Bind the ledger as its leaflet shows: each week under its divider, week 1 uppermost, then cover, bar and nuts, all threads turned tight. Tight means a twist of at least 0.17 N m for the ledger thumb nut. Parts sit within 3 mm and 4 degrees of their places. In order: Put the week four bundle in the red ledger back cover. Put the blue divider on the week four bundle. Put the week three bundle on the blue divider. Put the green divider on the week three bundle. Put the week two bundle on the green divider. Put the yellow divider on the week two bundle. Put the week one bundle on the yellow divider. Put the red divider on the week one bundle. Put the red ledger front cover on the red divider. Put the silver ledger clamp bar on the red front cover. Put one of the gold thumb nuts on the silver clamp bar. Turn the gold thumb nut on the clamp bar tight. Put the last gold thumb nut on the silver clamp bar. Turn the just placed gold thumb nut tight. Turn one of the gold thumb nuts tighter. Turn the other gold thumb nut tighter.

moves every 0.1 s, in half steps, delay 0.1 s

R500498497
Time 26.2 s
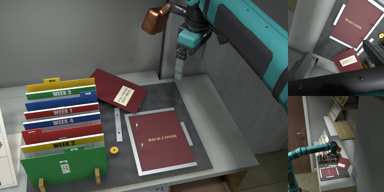C545 R540627409500600500442500419110

B499504500
B495515500
B490530500
B485543500
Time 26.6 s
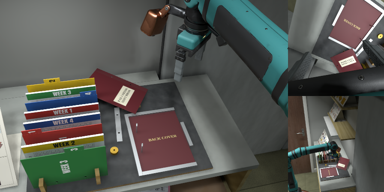C545 R539627406500600499442500419110

B482553500
B480558499
B480558499
B482554500
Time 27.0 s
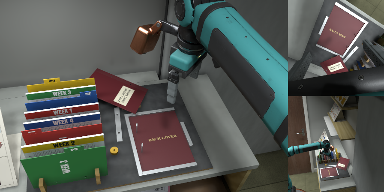C545 R532627383500600500442500419110

B485545500
B490532500
B494517500
hold
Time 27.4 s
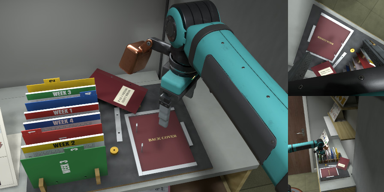C545 R527627367500600500442500419110

hold
hold
hold
hold
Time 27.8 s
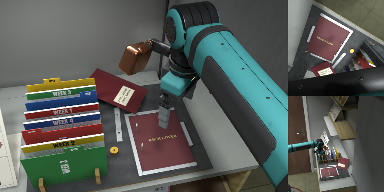C545 R527627367500600500442500419110

E500504
E499524
E499555
E498587
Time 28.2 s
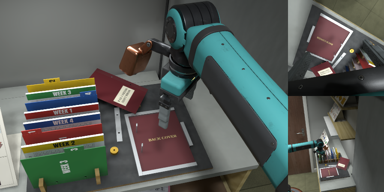C545 R527627366500600500442500419110

E498606
E498603
E498579
hold
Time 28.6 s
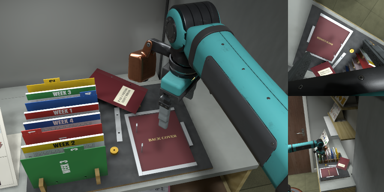C545 R527627367500600500442500419110

hold
hold
hold
hold
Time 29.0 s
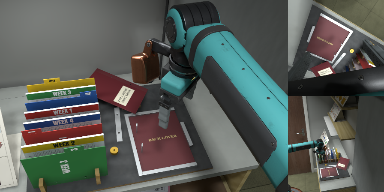C545 R527627367500600500442500419110

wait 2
R489500505502492506460
R476502515503482515460
R460506526506470525460
R447508535508462533460
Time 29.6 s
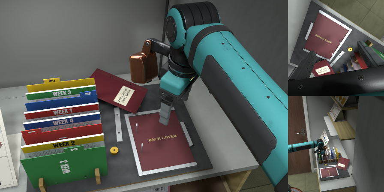C545 R525627368496600500446498416078

R433510544508452542460
R423510552509444549471
R413512558511436556500
R407510561512432559500
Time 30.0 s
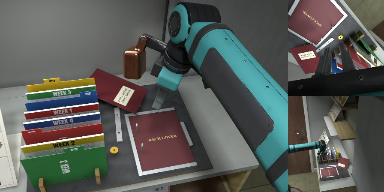C545 R515629375474597500471492405020

R408508559511432559500
R413510553512438556500
R416524540510448547500
R415540523508458539500
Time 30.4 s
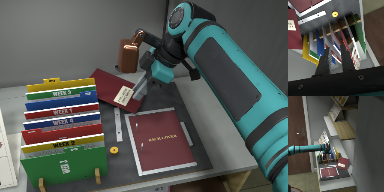C545 R501631384448585491508495400020

R424550508505472525500
R438552500502484516500
R461534494
R481518493
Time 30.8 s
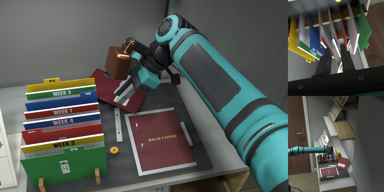C545 R489639387438577485524500403020

R493506497500500500500
R499500497
hold
hold
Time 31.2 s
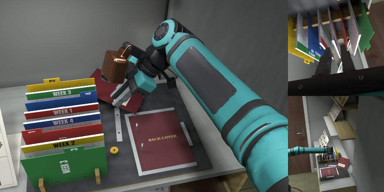C545 R487641386438577484525500403020

hold
hold
R500494496
R501494494
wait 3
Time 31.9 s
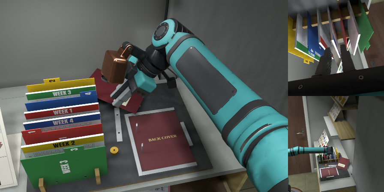C545 R488640386438577484524500403020

hold
R485512499
R469528500500502500500
R456544499
R451552496
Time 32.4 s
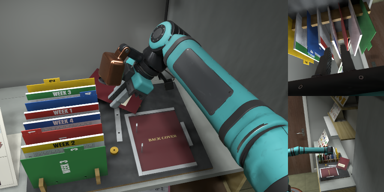C545 R485643386438577484524500403020

R451554492500502500500
R452554488
R459548489
R466540488
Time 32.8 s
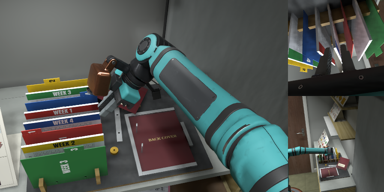C545 R477652385438577485523500403020

R477526492
hold
R495502496
hold
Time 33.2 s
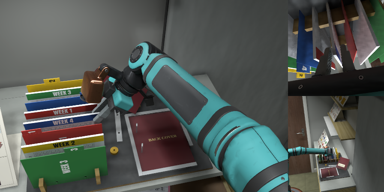C545 R473656384438577485523500403020

hold
R499498497502500501480
hold
hold
hold
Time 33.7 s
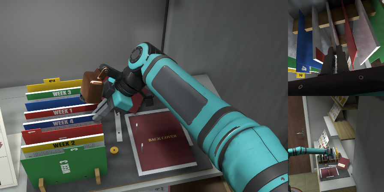C545 R473657385438577486523500403006

R512486499
R531466504
R561438511
R589416517
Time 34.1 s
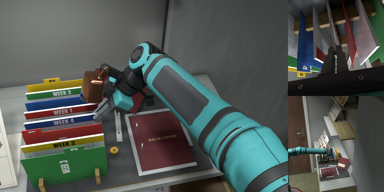C545 R474655385438577486523501403005

R617410523
R639424529
R657444533
R668466537
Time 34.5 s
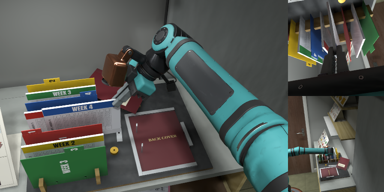C545 R490643388438577486523500403005

R675478536497504501500
R677488532493510501500
R659494514485526504500
R625502491478544505500
